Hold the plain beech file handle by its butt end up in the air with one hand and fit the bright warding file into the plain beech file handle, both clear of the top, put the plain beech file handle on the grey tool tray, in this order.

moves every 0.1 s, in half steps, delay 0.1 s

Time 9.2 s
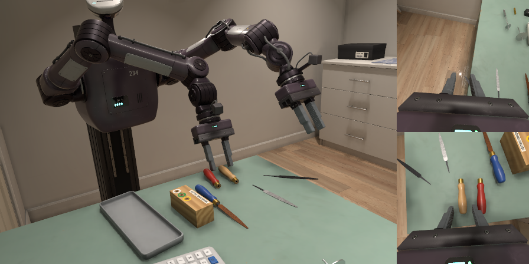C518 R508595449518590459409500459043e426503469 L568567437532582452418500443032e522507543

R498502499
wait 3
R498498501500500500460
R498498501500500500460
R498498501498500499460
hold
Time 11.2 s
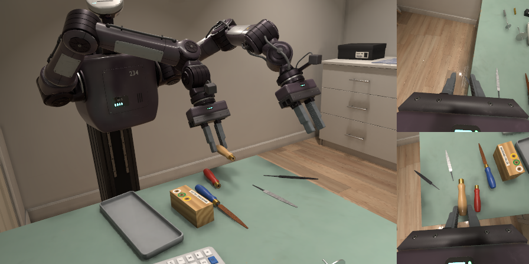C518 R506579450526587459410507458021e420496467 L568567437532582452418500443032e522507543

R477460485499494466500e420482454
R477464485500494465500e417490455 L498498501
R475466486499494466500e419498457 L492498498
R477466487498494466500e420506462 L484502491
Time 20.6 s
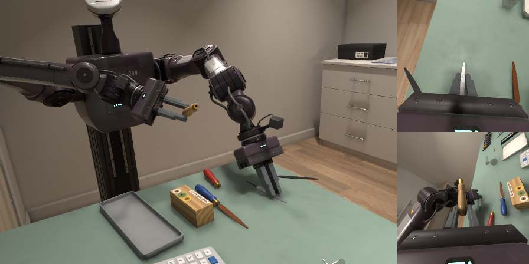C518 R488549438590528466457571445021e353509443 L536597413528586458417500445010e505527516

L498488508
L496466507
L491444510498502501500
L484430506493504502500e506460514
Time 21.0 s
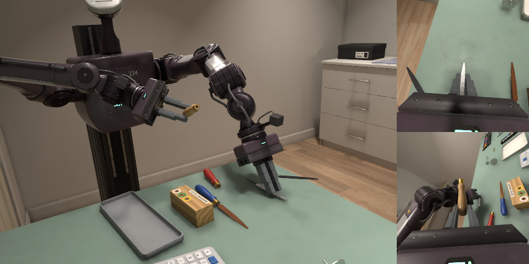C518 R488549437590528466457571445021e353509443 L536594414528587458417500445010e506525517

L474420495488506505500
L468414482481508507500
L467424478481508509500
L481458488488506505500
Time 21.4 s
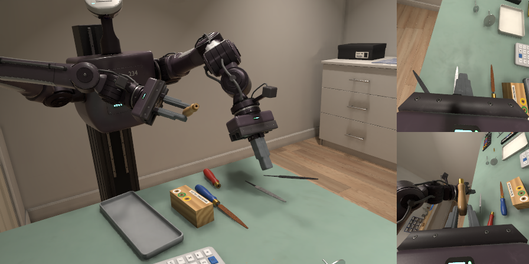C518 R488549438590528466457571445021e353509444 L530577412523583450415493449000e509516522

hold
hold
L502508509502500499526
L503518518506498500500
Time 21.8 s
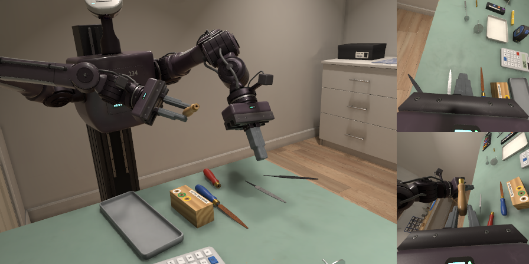C518 R488549438590528466457571445021e353509444 L528572410520581445413488451000e510514524

L504534528513496500500
L506548535517496499500
L507556540520496497500
L510558538519496499500
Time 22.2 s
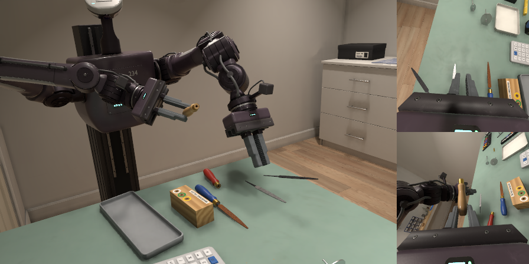C518 R488549438590528466457571445021e353509444 L529579415522585453414493449020e510516523

L510558524515498500500
L510552507509498498500
L509542496
L509530492
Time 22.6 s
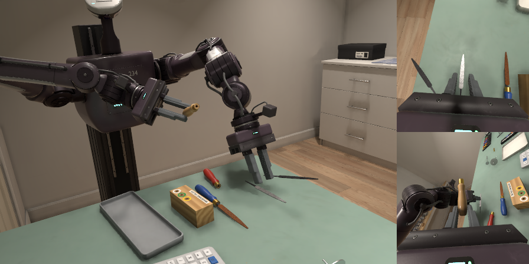C518 R488549438590528466457571445021e353509444 L531592420523590463416500446026e508521520

L506520495
L502514499
L502506501
hold
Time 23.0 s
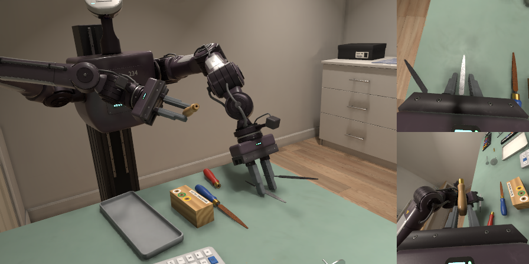C518 R488549438590528466457571445021e353509444 L533597418524590463416500446026e506525517

hold
hold
hold
L502506501500500500493
hold
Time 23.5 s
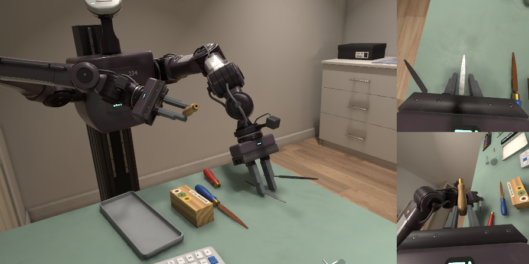C518 R488549438590528466457571445021e353509444 L533597418523590463416500446026e506525517

hold
hold
L501506502498500499493
hold
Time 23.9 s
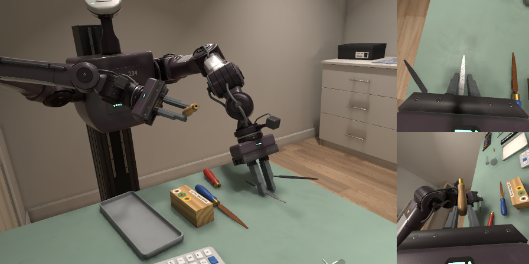C518 R488549438590528466457571445021e353509443 L532597417523590463415500447014e505526517

L503506503500500500496
L501506504
L499506504500500500496
hold
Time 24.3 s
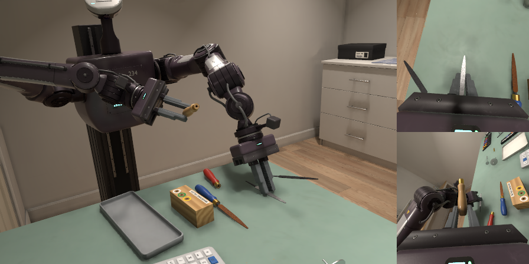C518 R488549438590528466457571445021e353509443 L533597417524590462415500447011e506525517

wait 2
L501492504
L499476504
L494448500498500501500e491474502
L487428496493502504500e496466507
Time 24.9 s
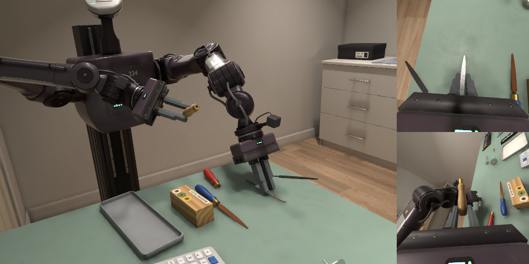C518 R488549437590528466457571445021e353509444 L533595417524590463415500447011e506524517

L473414486484506506500e509466517
L462408474476510510500e516468523
L457402469474512511500
L455400468472514511500
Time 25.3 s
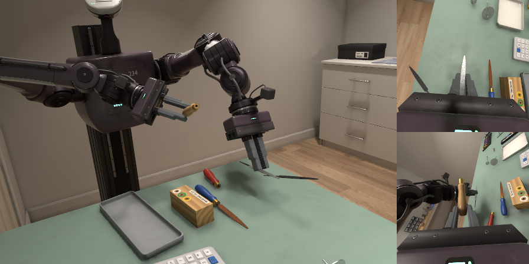C518 R488549438590528466457571445021e353509444 L527577413518586452414490451011e508516522

L453400468472512511500
L455398468471512512500
L455398468471512512500
L455398468472512511500e499484510
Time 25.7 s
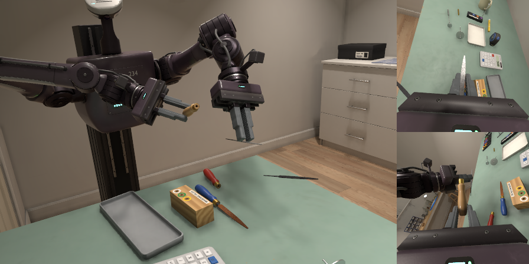C518 R488549438590528466457571445021e353509444 L517555405506575434411474463011e511511526

L453400469472512511500
L453406474472512511500
L461436497479508508500
L469470520488506505500
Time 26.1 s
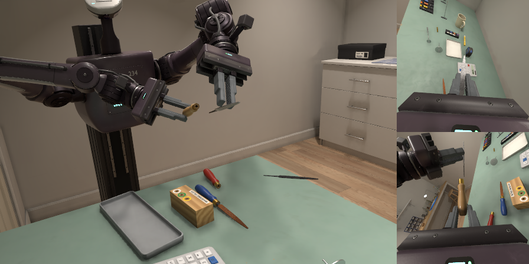C518 R488549438590528466457571445021e353509444 L507534398494559420411461478011e511508528

L479492527493504502500
L488504526
hold
L498502506
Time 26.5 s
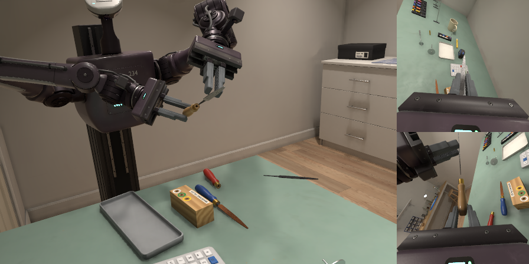C518 R488549438590528466457571445021e353509444 L502530402490554416411457483011e517509534

hold
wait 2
L499498504
hold
hold
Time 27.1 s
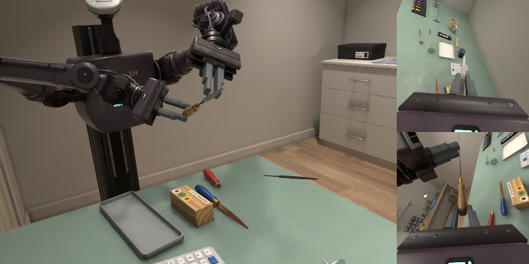C518 R488549438590528466457571445021e353509444 L502531403490554417411457483011e517509534

hold
L498500506
L498502508
L499502510
L499502510
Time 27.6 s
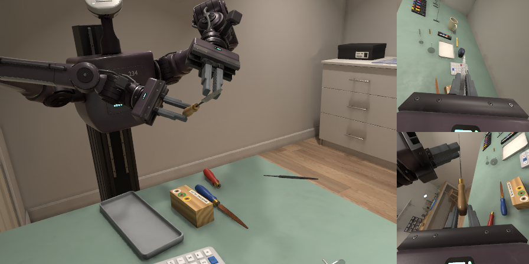C518 R488549438590528466457571445021e353509444 L501531404490554417411457483011e518509535

L497502510
L497502510
L497502510
L495502509
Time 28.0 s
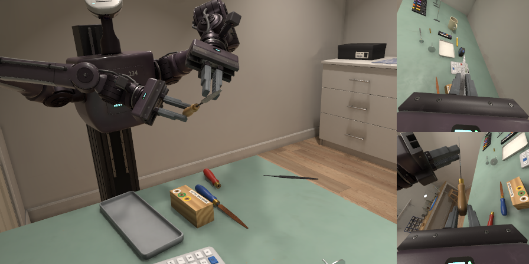C518 R488549438590528466457571445021e353509444 L501532405490554417411457483011e519510536

hold
L501498504
hold
hold
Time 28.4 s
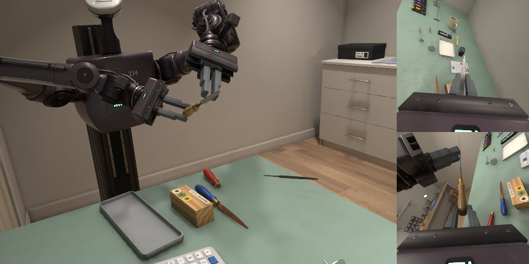C518 R488549438590528466457571445021e353509444 L501533406490554417411457483011e519510536

hold
L498500508e498494499
L496502513
L495502515
L494502513
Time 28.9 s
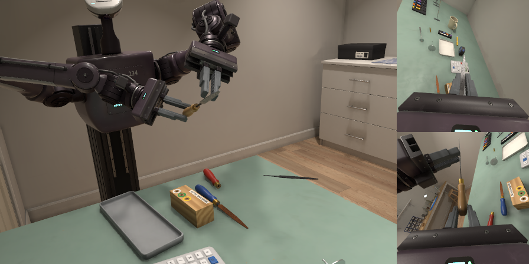C518 R488549438590528466457571445021e353509444 L500533407490554417411457483011e520509538

hold
L498502506
hold
hold
hold
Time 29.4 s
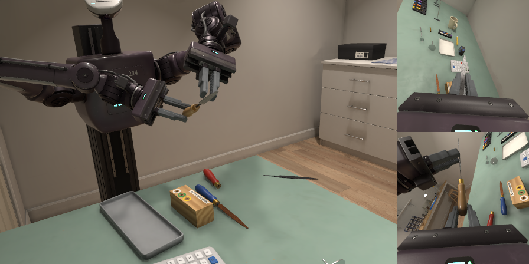C518 R488550438590528466457571445021e353509444 L500533408490554416411457483011e521510539

L497500503502500501517
hold
hold
hold
hold
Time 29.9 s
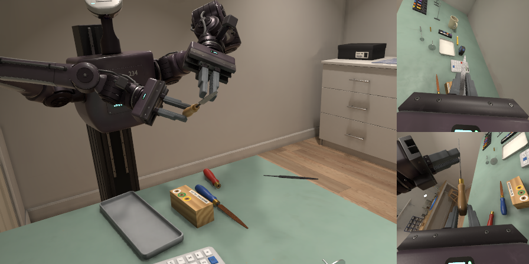C518 R488550438590528466457571445021e353509444 L500533408491554417411457482011e521510539

L501500504
hold
hold
L500500500501500498500
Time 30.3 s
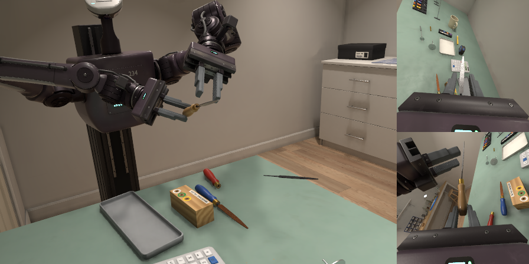C518 R488549438590528466457571445021e353509444 L500534408490555417411457482028e521510539

L501502498503500497500
L500504494506498495500
L500504492506498495500
L501506490506498493500
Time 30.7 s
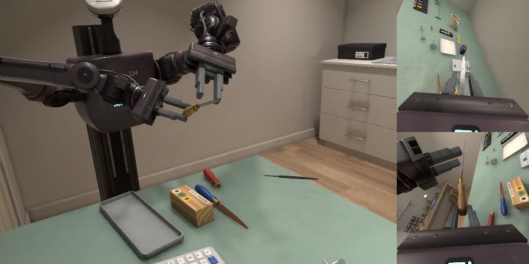C518 R488549438590528466457571445021e353509444 L500535407492557418411460481028e519509537

L503506490508496494500
L501506490508496494500
L500506492508498494500
L500506492506498495500
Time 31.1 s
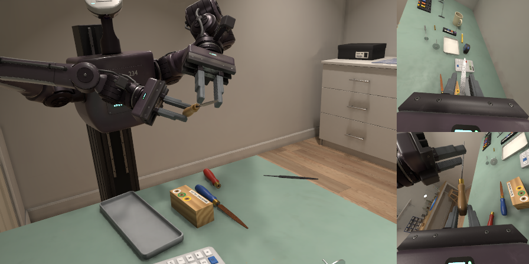C518 R488549438590528466457571445021e353509444 L500536404496562421409465477028e514507532

L502504494506496495500
L503502497
hold
hold
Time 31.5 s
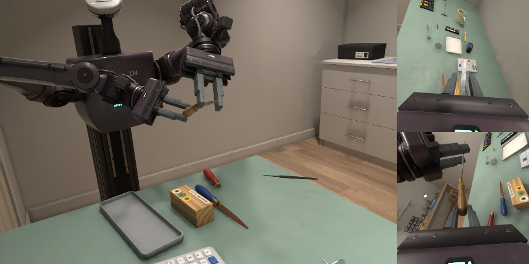C518 R488549438590528466457571445021e353509444 L501537402500565424409469474028e510506528

hold
L499498504500500500472
hold
hold
hold
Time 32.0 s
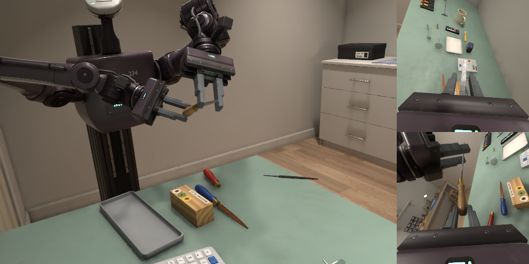C518 R488549438590528466457571445021e353509444 L501538402500565424409469474023e510506528

hold
hold
hold
L499498504496500501500
L499496504493502502500
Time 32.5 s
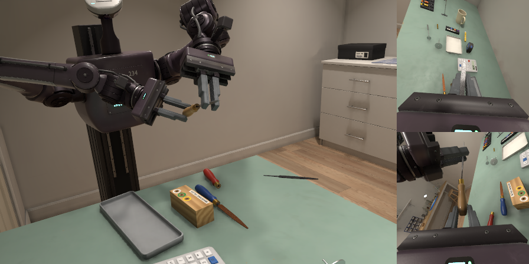C518 R488549438590528466457571445021e353509444 L501537402500565424409469473011e510506528

L501494504493502504500
L501492504492502506500
L498494506493502504500
L498494506491500504500
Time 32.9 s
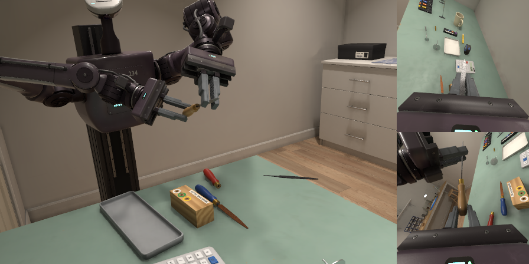C518 R488549438590528466457571445021e353509444 L500537402497561421409465476011e513507531

L498492506491502504500
L498492506493502504500
L499494504493502504500
L499496504493502504500
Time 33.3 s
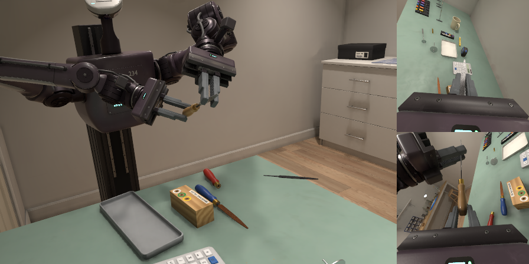C518 R488549438590528466457571445021e353509444 L500535403495556417410461480011e517509533

L500494506493500504500
R502496501 L497496510495500503500
R502494499499500498500 L494502515
R502494494 L491508516502502501500
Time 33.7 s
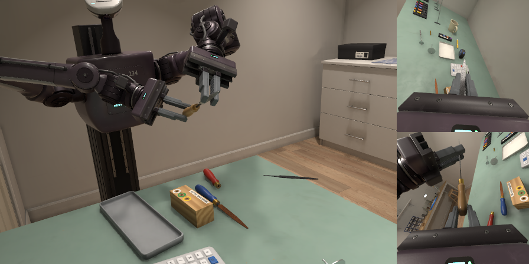C518 R488549438590528466457571445021e353509444 L500534403493551414411458482011e520512536

R503492490 L491510518
R505492491500498492500 L493508517500504508500e511508512
R505490491507494477500 L491508516496512522500e522524517
R505488489511490468500e475562484 L490508514492516529500
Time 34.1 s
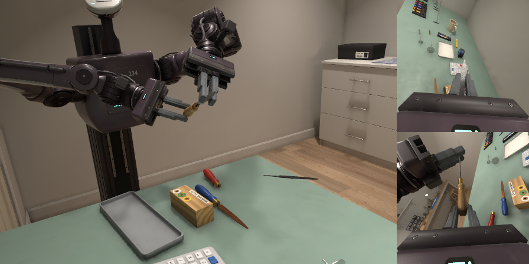C518 R488549438591526468460573444021e352511443 L499535405491550414412456484011e522512538

R504488487512488466500e484570485 L490508512490518533500
R502488486513490464500e493556488 L490506512490518533500
R501488488513490464500 L490504512489518532500
R501490488 L492506512
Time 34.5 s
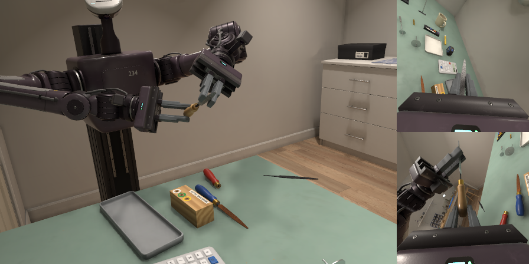C518 R488549438598508480483585450021e347523441 L499535406471538412423436498011e527522542

R501492488494508505500 L495508511506498493500
R499490489487516523500 L492508512514490475500
R499488489485518529500 L492506512517488470500
R501490488485520529500 L495508511518486468500
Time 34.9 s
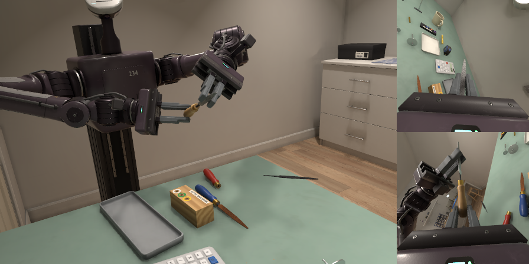C518 R488549438598509480482584449021e347523441 L499535406472538412423437498011e528522542

R504494487485520531500e534440506 L499510510518486468500
R504492487483520530500 L497510512518486468500
R501490488483520530500 L497508512518484468500e459450476
hold
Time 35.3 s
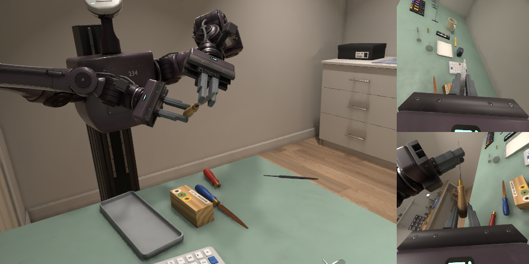C518 R488550438590528467457571444021e353512442 L499536406492551414411458483011e522512538

R503488490501500490500 L493506510500504508500
R505490489510490472500 L493508510492514527500
R505490489513488464500 L493508510490516533500
R503488488513488464500 L491506510490518533500
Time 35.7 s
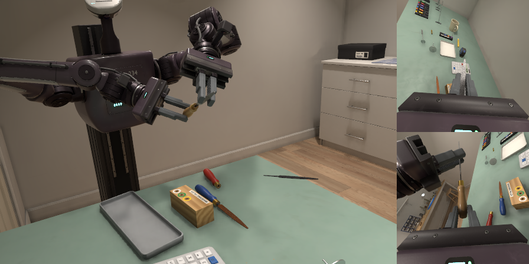C518 R488550438590528468458572445021e352512442 L499536407492551414411457483011e522512539

R501486490513488464500 L490504512489518532500
R501488490511490464500 L492504512489516532500
R501488488511490464500 L490506512490518533500
R501490488506496479500 L492508512
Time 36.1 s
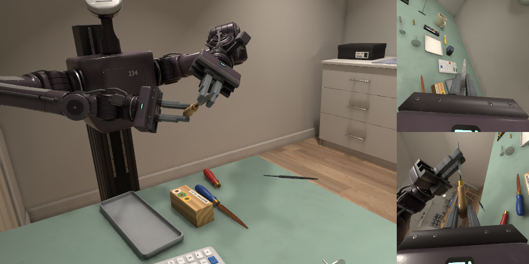C518 R488549438598507481484585449021e347524441 L498535407472537412423436498011e528523543

R500492485496508505500e508484500 L494508513506498493500e496484501
R501490488487518523500 L492506512514490475500
R501488490483520528500 L492506514517488470500
R501492488485520531500 L495510511518486468500
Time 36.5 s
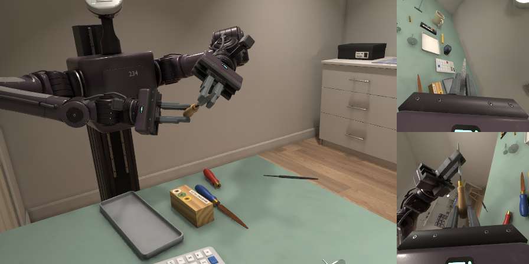C518 R488549438598508480482584449021e347523441 L498536407472538412422437498011e528522543

R502492486485520531500 L497512510518484468500
R502492486485518529500 L497510512518484468500
R503490488485518529500e554436509 L496508513518486468500
R503488488 L494508513511492483500
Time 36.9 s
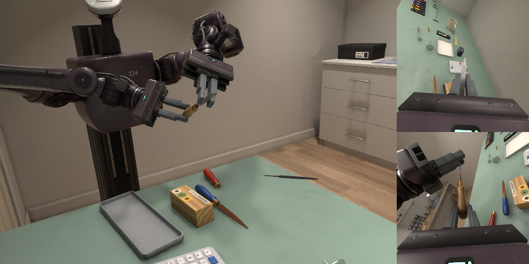C518 R488550438590528467457571444021e352513442 L498536408493551414411458482011e522512539

R505486489501500490500 L493506510500504508500
R504490487504496478500 L493510510496510520500
R502490486
R501488488498502493500
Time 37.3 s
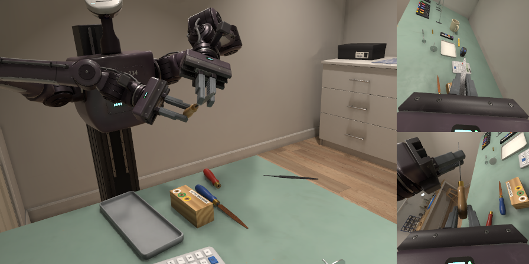C518 R488550438590529466456570444021e353511442 L498536408494551414411459482011e522512539

hold
hold
L495508511504502501500
hold
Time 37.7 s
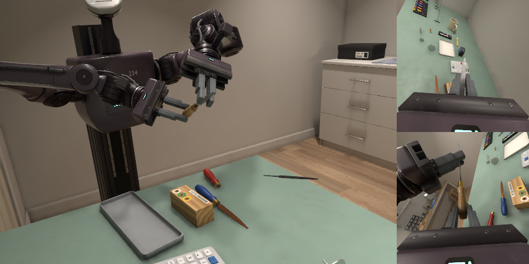C518 R488550438590528467458571444021e352512442 L498536408493551414411458482011e523512539

hold
R503488488
L493506510502502499500
R505490491499502498500 L492504512501504498500
R506492493501496490500 L492502512496508505500
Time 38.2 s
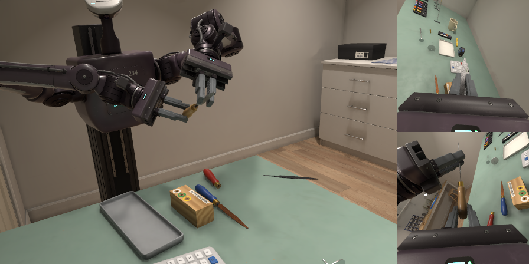C518 R488550438590528467458571444021e352512442 L498536408492550414411458483011e523513540

R506492493506490479500 L492504512492512519500e518522516
R505492491511488470500 L491506510492516529500e522536517
R503490490512488466500 L491504510491518531500
R501490490512486466500 L491504510490520533500
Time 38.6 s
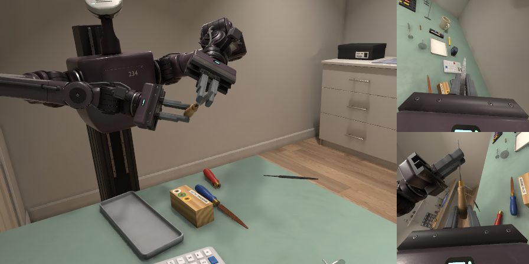C518 R489550438596516478475580446021e349519441 L498536408478542412417445494011e527517543

R501490490512486466500 L491504510490520533500
R501490490512488466500e516532488 L491504510490518533500
R499490489512488466500 L491502510490520533500
L493504510495512517500
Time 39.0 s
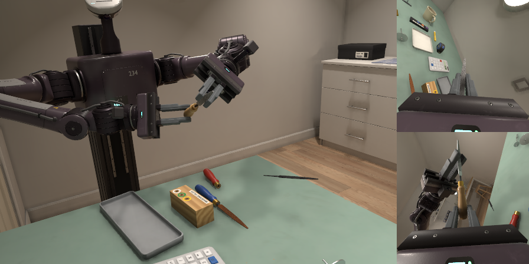C518 R489549439599494491501588453021e348528440 L497535409459526413432427510011e530528545

R501494488494510505500e500510500 L495508511506498493500
R500490492487518521500 L494506513514488475500
R498490491486522527500 L492506512515486469500
R498500501500500500500 L498498501499502502500
